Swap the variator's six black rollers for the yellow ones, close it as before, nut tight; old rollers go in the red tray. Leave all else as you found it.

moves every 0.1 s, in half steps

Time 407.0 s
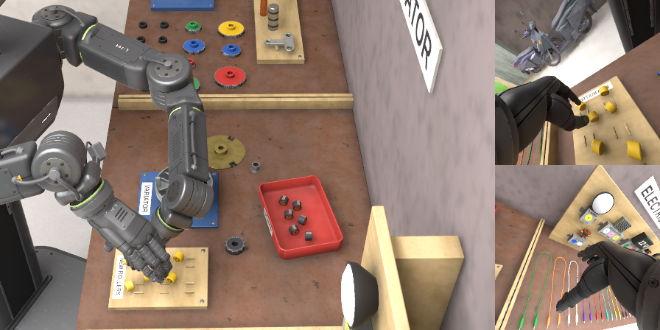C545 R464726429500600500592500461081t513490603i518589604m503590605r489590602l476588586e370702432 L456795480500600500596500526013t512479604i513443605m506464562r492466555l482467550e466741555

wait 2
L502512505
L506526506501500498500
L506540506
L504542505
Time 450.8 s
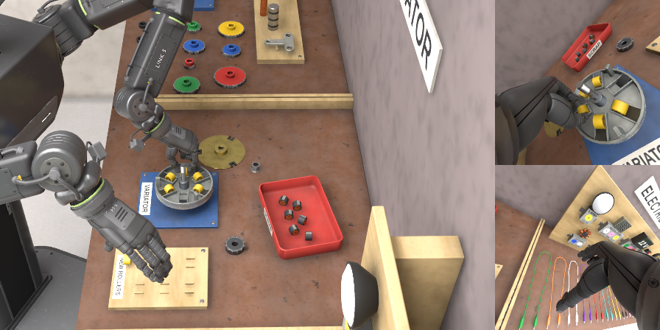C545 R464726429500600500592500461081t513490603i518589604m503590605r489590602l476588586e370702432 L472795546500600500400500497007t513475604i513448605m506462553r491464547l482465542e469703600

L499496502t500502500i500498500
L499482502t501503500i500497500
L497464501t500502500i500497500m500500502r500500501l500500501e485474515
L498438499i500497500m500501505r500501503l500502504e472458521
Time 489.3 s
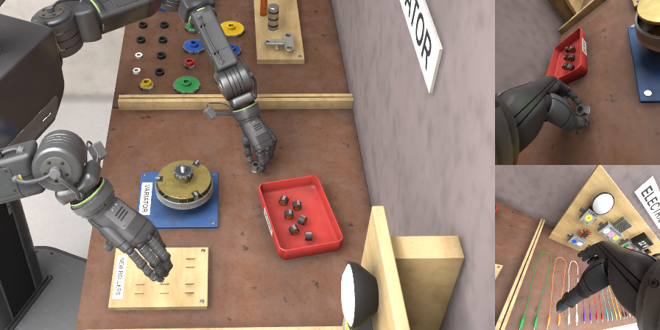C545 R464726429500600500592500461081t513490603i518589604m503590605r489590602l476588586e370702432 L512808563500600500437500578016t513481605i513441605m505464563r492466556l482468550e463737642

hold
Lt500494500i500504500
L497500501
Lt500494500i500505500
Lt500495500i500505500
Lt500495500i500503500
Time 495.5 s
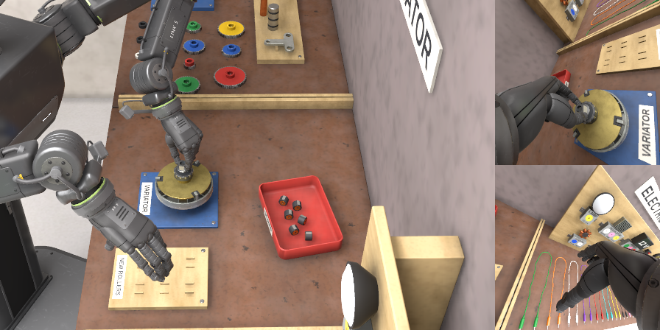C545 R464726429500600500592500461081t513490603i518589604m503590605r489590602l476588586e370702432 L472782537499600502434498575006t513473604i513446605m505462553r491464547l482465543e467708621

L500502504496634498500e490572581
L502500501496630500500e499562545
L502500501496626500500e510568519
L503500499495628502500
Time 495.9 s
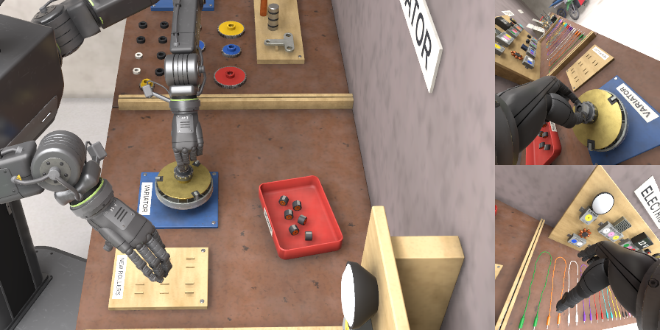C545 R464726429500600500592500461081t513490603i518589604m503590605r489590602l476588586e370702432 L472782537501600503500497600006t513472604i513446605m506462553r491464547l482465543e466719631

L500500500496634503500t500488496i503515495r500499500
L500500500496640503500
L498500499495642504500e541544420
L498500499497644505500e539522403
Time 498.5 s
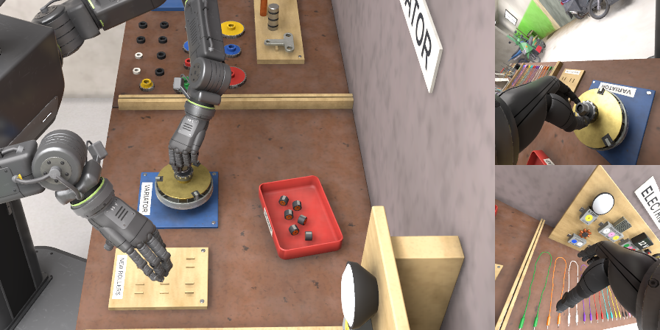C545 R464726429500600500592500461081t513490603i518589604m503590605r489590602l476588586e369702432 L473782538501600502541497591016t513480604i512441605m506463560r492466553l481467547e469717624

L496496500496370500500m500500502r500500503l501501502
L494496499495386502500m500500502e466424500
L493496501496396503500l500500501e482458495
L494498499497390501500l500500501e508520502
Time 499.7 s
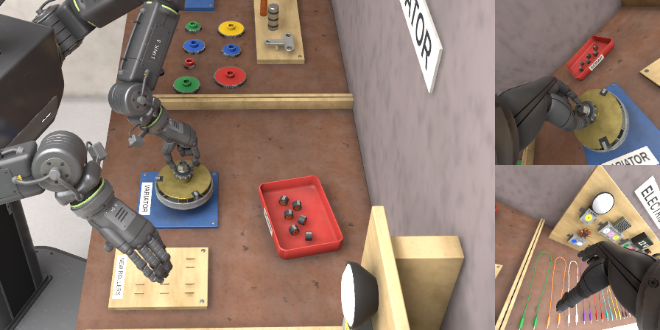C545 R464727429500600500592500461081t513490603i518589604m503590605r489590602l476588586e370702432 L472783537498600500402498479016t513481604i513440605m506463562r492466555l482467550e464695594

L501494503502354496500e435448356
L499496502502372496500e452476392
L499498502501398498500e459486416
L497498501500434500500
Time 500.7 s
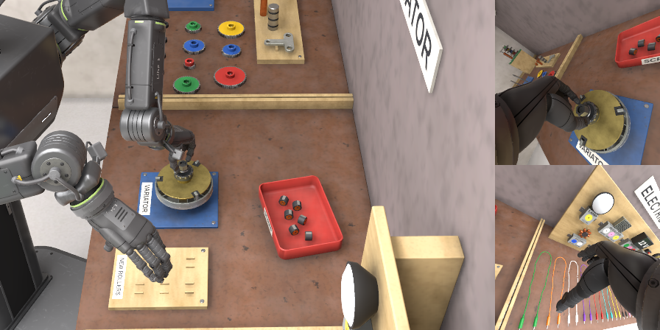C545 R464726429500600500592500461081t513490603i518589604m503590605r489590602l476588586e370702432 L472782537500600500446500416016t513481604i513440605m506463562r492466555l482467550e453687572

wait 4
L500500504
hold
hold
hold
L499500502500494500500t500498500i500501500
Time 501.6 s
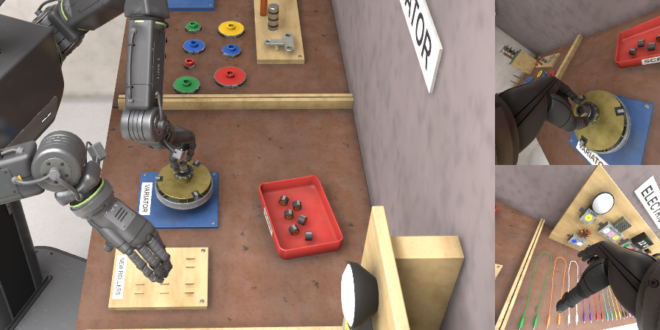C545 R464726429500600500592500461081t513490603i518589604m503590605r489590602l476588586e370702432 L472782537500600500446500416016t513481604i513440605m506463562r492466555l482467550e454687572

L499502502500490500500t500495500i500504500
L499502502500490500500
Lt500496500i500504500
Lt500496500i500504500
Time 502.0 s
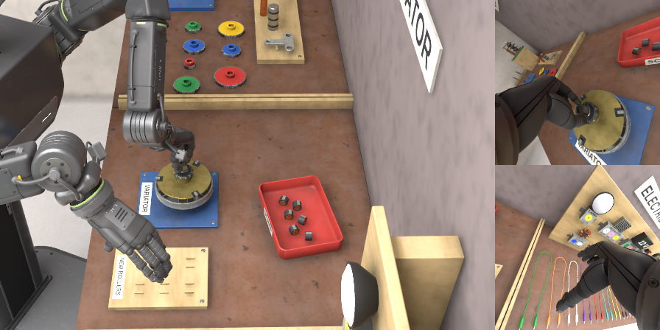C545 R464726429500600500592500461081t513490603i518589604m503590605r489590602l476588586e370702432 L472782537500600500450500413010t513476604i513444605m506463562r492466555l482467550e454688571

Lt500499500i500504500
Lt500501500i500504500
L499500502500504500500t500497499i500503499
L499500502500522500500t501490497i501507497m500500498r500500499l501500499e493492501
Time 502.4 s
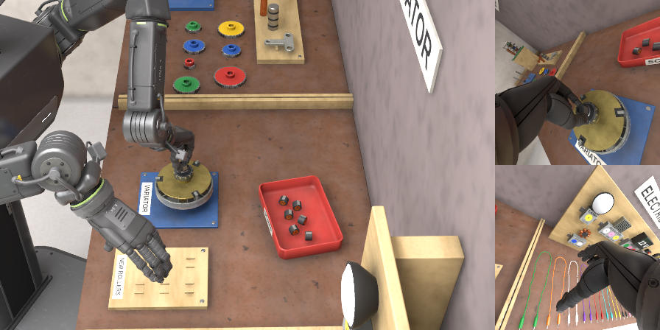C545 R464726429500600500592500461081t513490603i518589604m503590605r489590602l476588586e370702432 L472782537500600500449500414008t513476604i513447605m506463562r492466555l482467550e454688571

L499500502500546500500t501484496i502512496m500500497r500500497l501500498
L498498504500578500500t501485495i502513495
L500498504500606500500i502513496m500500497l500500498e511488560
L500500504499626502500r500500498l500500498e537506595
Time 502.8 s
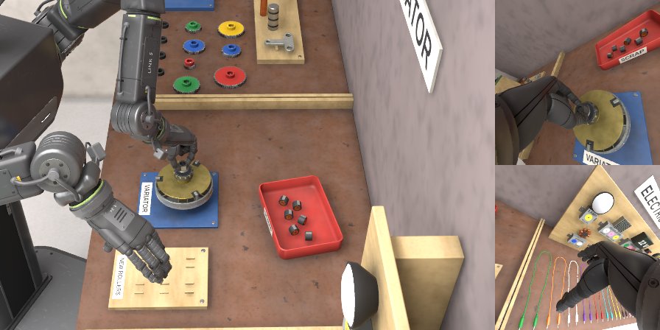C545 R464726428500600500592500461081t513490603i518589604m503590605r489590602l476588586e370702432 L472782537500600501417500444006t513474604i513448605m506463558r492466552l482467547e453685575

L500500504497634501500m500500497r500500498
L498500504497636501500r500500498l500500498e553538638
L497498501498636499500e563574666
L496498500498636499500m500500498r500500498l500499498e565614687
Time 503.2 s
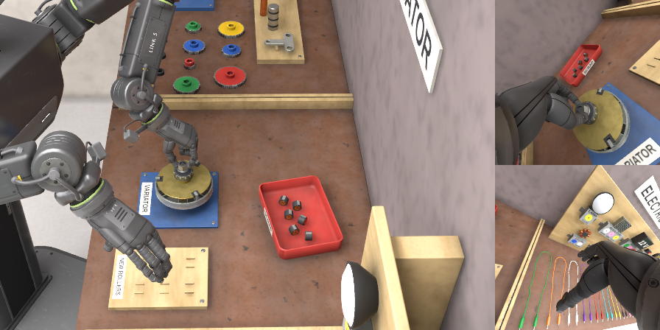C545 R464727429500600500592500461081t513490603i518589604m503590605r489590602l476588586e370702432 L472783537499600501401499517006t513474604i513447605m506463556r492466550l482467545e461690596

L496498503498636499500e549638690
L500498504498636499500e524638674
L500500504498636499500m500500498r500499498l500499499e502614640
L500500504498632499500e491578597
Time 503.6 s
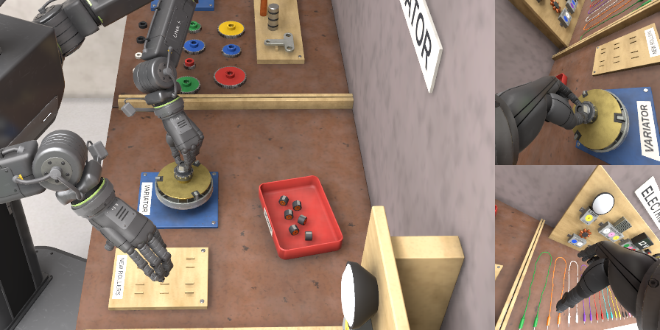C545 R464726429500600500592500461081t513490603i518589604m503590605r489590602l476588586e370702432 L472783537499600502441498581006t513473604i513447605m506463554r492466548l482465543e467711624

L501500503496626500500
L502498501496622500500e502560535
L502498501496620500500t501488497i503515495m500499499r499499499
L502498501496624503500
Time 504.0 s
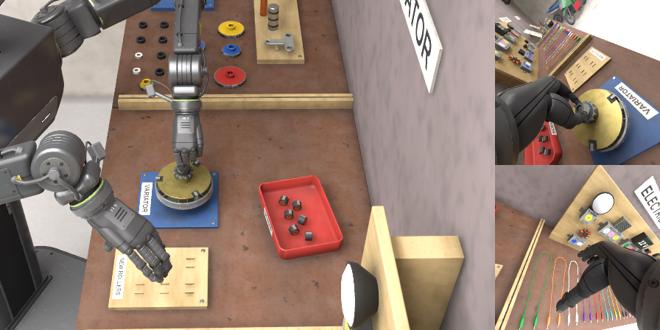C545 R464726429500600500592500461081t513490603i518589604m503590605r489590602l476588586e370702432 L472783537501600502506498600006t514473604i513446605m506462553r491465547l482465543e467720632

L500498500496630503500
L497498501498636504500t498489496r500499500
L497498501498638504500e540534417
L497500501500640504500e538508396
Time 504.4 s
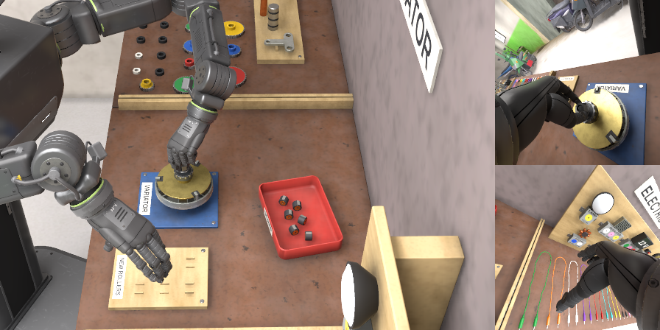C545 R464726429500600500592500461081t513490603i518589604m503590605r489590602l476588586e370702432 L473783537502600500572498569006t513472604i514446605m506462552r491464547l482465543e472729624

L496500500500638504500e531472380
L496498500500628504500e516432374
L496498500501606503500e498398374
L497498501502574501500e487402398
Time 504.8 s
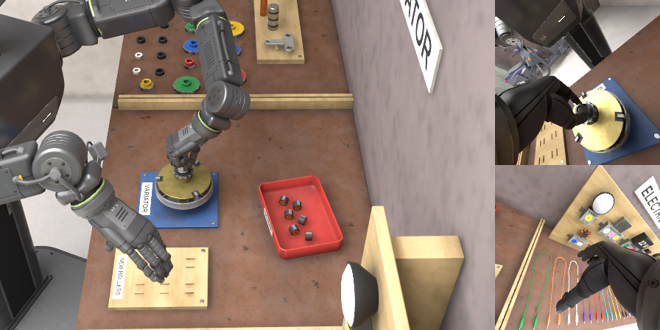C545 R464727429500600500592500461081t513490603i518589604m503590605r489590602l476588586e370702432 L472783537500600499600500508006t512474604i514447605m506462552r491464547l482465543e475721606

L499496502503542499500t501487496
hold
hold
hold
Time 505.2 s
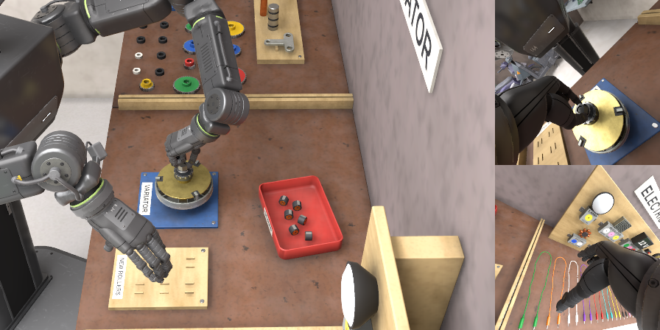C545 R464726429500600500592500461081t513490603i518589604m503590605r489590602l476588586e369702432 L472783537500600500600500495006t512474604i514447605m506462552r491464547l482465543e474713598

hold
Lt501490497i501510496
L499496502500498500500t500497499i500504499
L499496502500490500500t500501500i500499500e497494501
L499494502500478500500t500501500e497496514
L499496502500460500500t500502500i500499500e500508534
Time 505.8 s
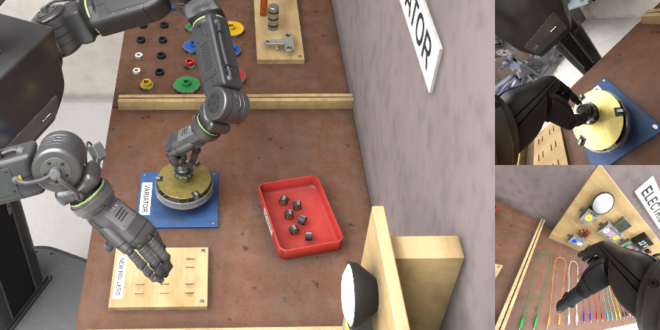C545 R464726429500600500592500461081t513490603i518589604m503590605r489590602l476588586e369702432 L472782537500600500600500500009t512475604i514445605m506462552r491464547l482465543e473712599

L498498504498442499500t500502500i500498500e503524558
L498500504498412499500t500503500i500497500e501542591
L498500504498386499500t500503500e494552613
L498498504497366501500m500501504r500501504l500501503e481544624
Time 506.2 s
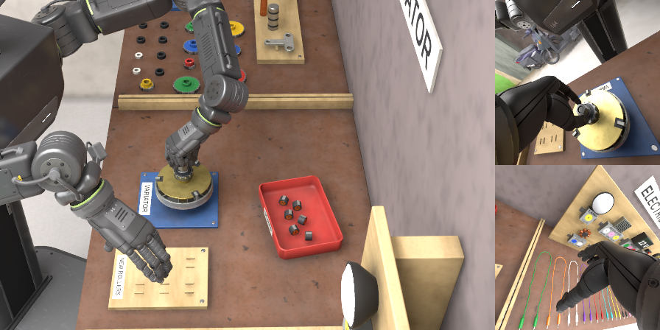C545 R464726429500600500592500461081t513490603i518589604m503590605r489590602l476588586e369702432 L472782537501600501591499542013t512478604i514443605m506462552r491464547l482465543e473717611

L499496502497358501500t500502500i499499500m500501505r500501503
L499496502497354501500i499499500m500500505r500502505l501502503
L497496501497356501500m499500505r500501504l501501503e457446554
L496496500496370500500m499500505r500501504l501501503
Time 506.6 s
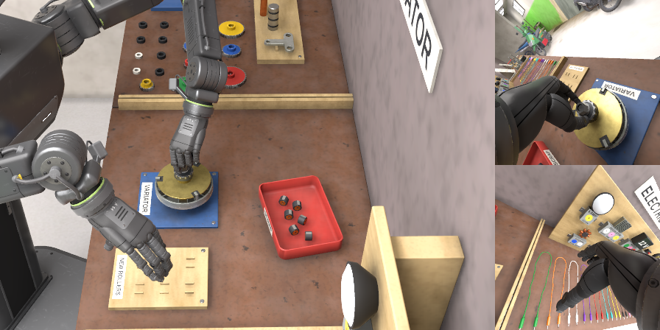C545 R464726429500600500592500461081t513490603i518589604m503590605r489590602l476588586e369702432 L473783538501600502532498595015t512480604i513441605m506463558r492466552l482467547e468715627

L494496499496386500500m500500502r500500502l500500502e466422500
L493496501497396501500m500500502r500500502e483462498
L493498501497390501500t501501500l500500501e507522504
L498496499496376500500e525544491
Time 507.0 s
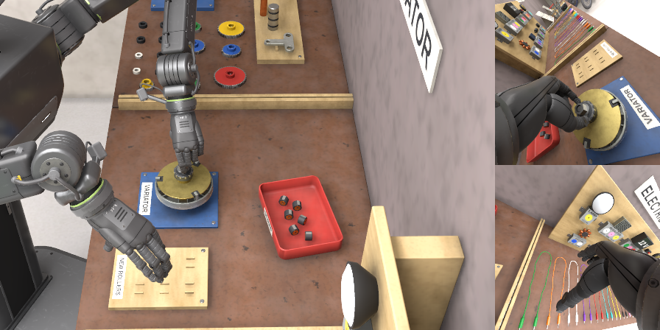C545 R464726429500600500592500461081t513490603i518589604m503590605r489590602l476588586e370702432 L471783538499600503471497596015t512480604i513441605m505463562r492466555l482467549e464708628

L505494498495362497500
L506492497496356495500e535496410
L502494496496354495500e520448366
L499496497498354495500e494406331
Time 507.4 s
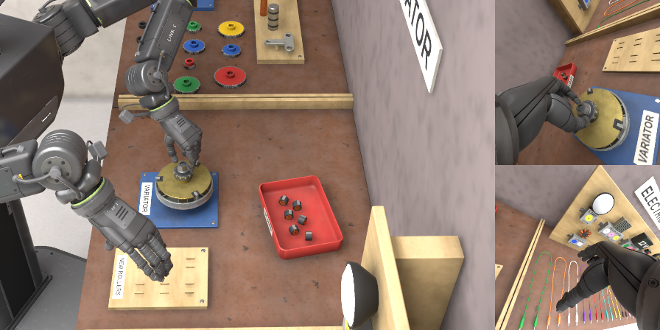C545 R464726429500600500592500461081t513490603i518589604m503590605r489590602l476588586e370702432 L472782538498600501417498556016t513481604i513441605m505463562r492466556l482467550e469709617

L500498500500354496500e461382311
L501498503502352496500e432382306
L503496504504352497500e426412326
L501494503504354497500e432444352
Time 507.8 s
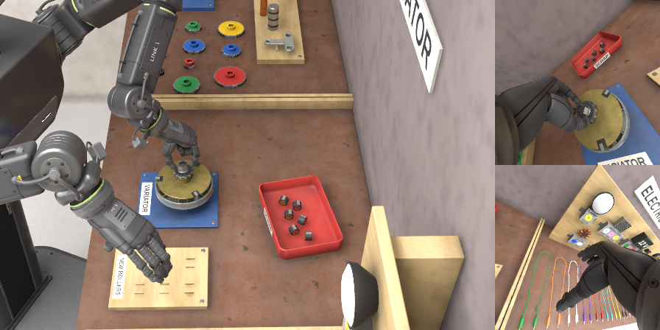C545 R464726429500600500592500461081t513490603i518589604m503590605r489590602l476588586e370702432 L472783537499600499405499469016t513481604i513441605m505463562r492466556l482467550e461691588

L499496502502372496500e453476390
L497496501501398498500e462488418
L497498501500434500500
L499498502500466500500
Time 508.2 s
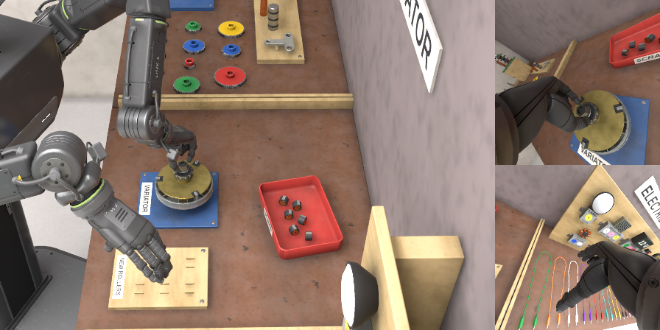C545 R464727429500600500592500461081t513490603i518589604m503590605r489590602l476588586e370702432 L472782537500600500441500419016t513481604i513441605m505463562r492466556l482467550e454688573

hold
Le495498493
hold
hold
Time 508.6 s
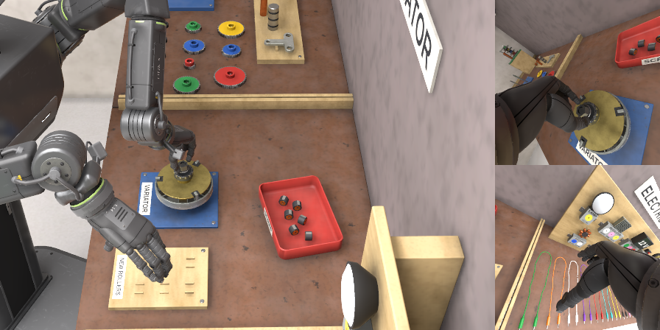C545 R464726429500600500592500461081t513490603i518589604m503590605r489590602l476588586e370702432 L472782537500600500446500416016t513481604i513441605m505463562r492466556l482467550e454687572

hold
L497502501500502500500t500499500i500502500
Lt500496500i500505500
L497504501i500505500
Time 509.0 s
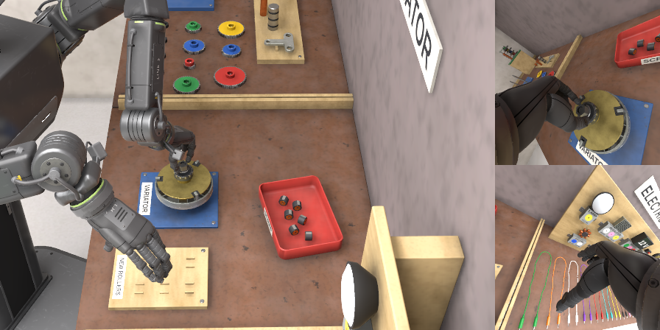C545 R464726429500600500592500461081t513490603i518589604m503590605r489590602l476588586e370702432 L472782537500600500445500416014t513480604i513443605m505463562r492466556l482467550e453687571

L497502501500502500500t500496500i500505500
Lt500497500i500505500
Lt500497501i500501500
Lt500497500
L499498502500504500500t500496500
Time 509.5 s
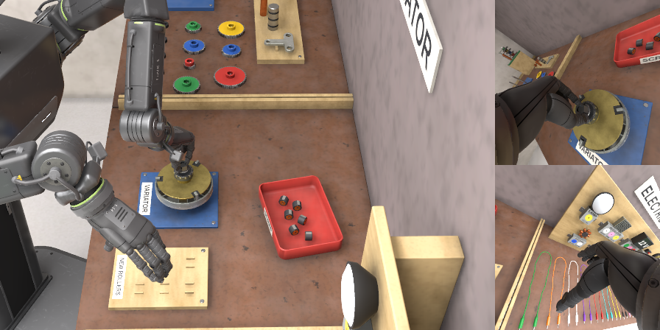C545 R464726429500600500592500461081t513490603i518589604m503590605r489590602l476588586e370702432 L472783537500600500445500417008t513475605i513445606m505463562r492466556l482467550e453688571

L499500502500524500500t500497499i501507498
L500500504500552500500t501492497i502513496m500500498r500500498l500499499
L500500504499588502500t501486495i503518494m500500497l501500498
L498498504499616502500r500500497l501500498e529500581
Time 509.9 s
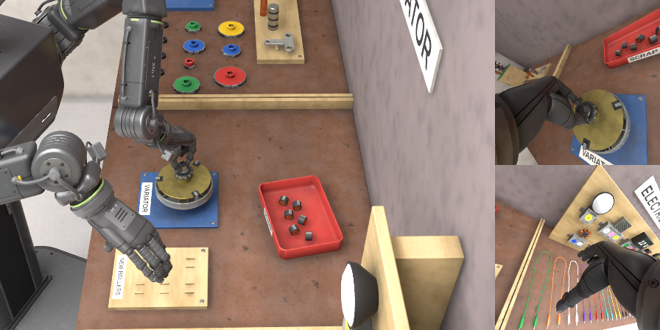C545 R464726429500600500592500461081t513490603i518589604m503590605r489590602l476588586e370702432 L472783537500600500427500432006t513474604i513448605m505463560r492466554l482467549e453686574

L497498501499636502500i502515495m500500497l501500498e542514611
L497500501497644501500t501485495r500500498l500500498e551532637
L496498500497646501500m500500497r500500498l500500498e561562665
L495498502498646499500e563600691
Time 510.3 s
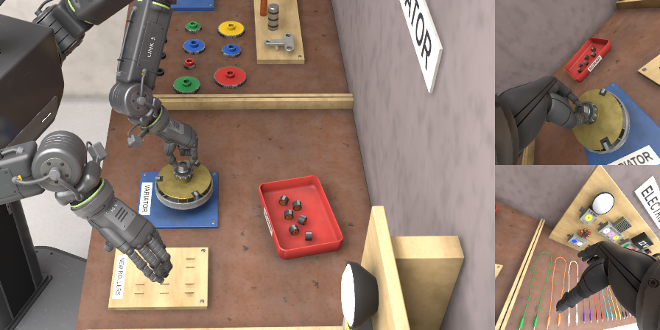C545 R464726429500600500592500461081t513490603i518589604m503590605r489590602l476588586e370702432 L472783537499600501400499504006t513474604i513448605m505463557r492466552l482467546e461690594

L496498503496646498500m500500498r500500498l500499498e550634698
L498498504496646498500t501487496m500500498r500500498e526642687
L498500504496640498500e503612645
L498500504498634499500t502487496m500500498r500499498l500499498
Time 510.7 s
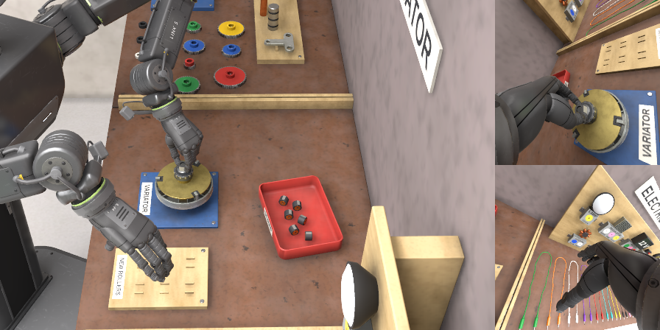C545 R464726429500600500592500461081t513490603i518589604m503590605r489590602l476588586e369702432 L472783537499600502435498576006t513473604i513447606m505463555r492466549l482466544e467710624

L499500502497626501500e490538552
L500498500496620500500e503554533
L502500501495618502500
L502498501496626503500m500499499r500499499
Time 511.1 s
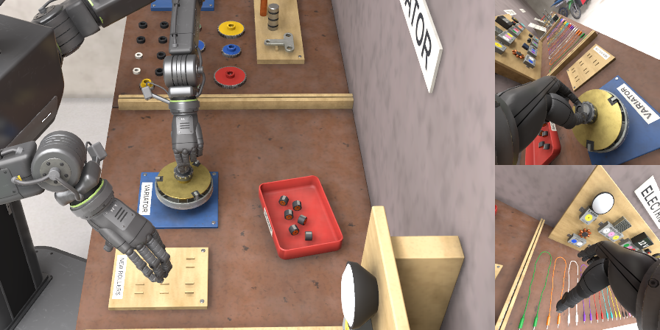C545 R464726429500600500592500461081t513490603i518589604m503590605r489590602l476588586e369702432 L472783537501600502498498600006t513473604i513447606m505463553r492466548l482465543e466718631

L500498500498636504500
L498498499498644504500
L497498501497648505500e542538409
L497498501497650505500e538514391
